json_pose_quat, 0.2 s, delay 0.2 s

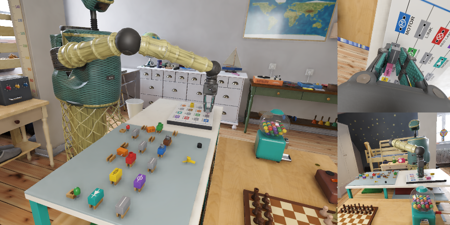R 790 263 76, 0 1 -100, -91 -42 0, 22. Base. Camera 1306 -755 441, -59 73 -34, 77 64 5
{"arm": {"position": [0.790, 0.263, 0.076], "rotation": [0.003, -0.844, 0.537, 0.003], "gripper": 0.022}, "base": [0.000, 0.000, 0.000]}

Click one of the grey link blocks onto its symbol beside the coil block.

{"arm": {"position": [0.789, 0.264, 0.052], "rotation": [0.004, -0.844, 0.536, 0.003], "gripper": 0.000}}
